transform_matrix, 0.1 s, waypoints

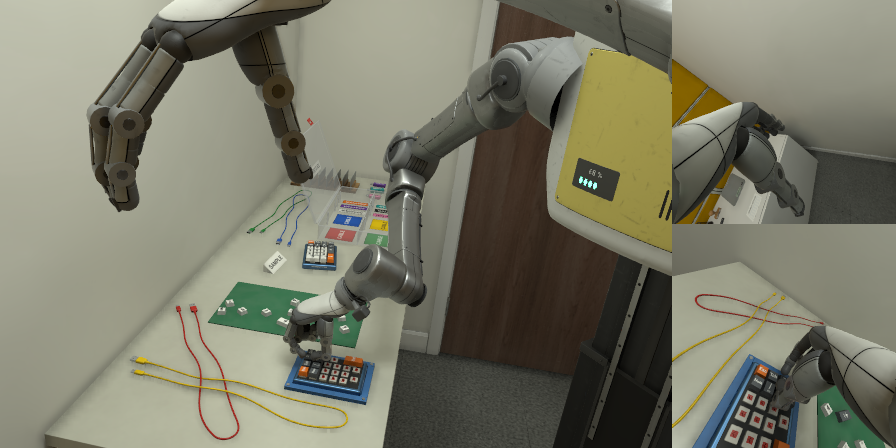R 361 -389 35, 3 1 -100, 71 -70 1, 1, tips 18 39 123, 19 64 124, 7 49 68, -11 46 60. L 674 35 576, 0 0 -100, -100 0 0, 104, tips 9 10 133, 25 -112 135, 6 -113 135, -11 -113 131. Base. Camera 784 388 697, -47 -79 -39, -87 48 7
right matrix: 0.703 0.710 0.032 0.361 0.710 -0.704 0.012 -0.389 0.031 0.014 -0.999 0.035; gripper: 0.001; thumb: 0.018 0.039 0.123; index: 0.019 0.064 0.124; middle: 0.007 0.049 0.068; ring: -0.011 0.046 0.060
left matrix: 0.001 -1.000 -0.003 0.674 -1.000 -0.001 0.002 0.035 -0.002 0.003 -1.000 0.576; gripper: 0.104; thumb: 0.009 0.010 0.133; index: 0.025 -0.112 0.135; middle: 0.006 -0.113 0.135; ring: -0.011 -0.113 0.131
base: 0.000 0.000 0.000

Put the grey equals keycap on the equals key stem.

right matrix: 0.703 0.710 0.032 0.363 0.710 -0.704 0.012 -0.394 0.031 0.014 -0.999 0.040; gripper: 0.006; thumb: 0.017 0.034 0.123; index: 0.018 0.068 0.124; middle: 0.007 0.048 0.072; ring: -0.011 0.045 0.064
left matrix: 0.001 -1.000 -0.001 0.675 -1.000 -0.001 0.001 0.035 -0.001 0.001 -1.000 0.576
base: 0.000 0.000 0.001
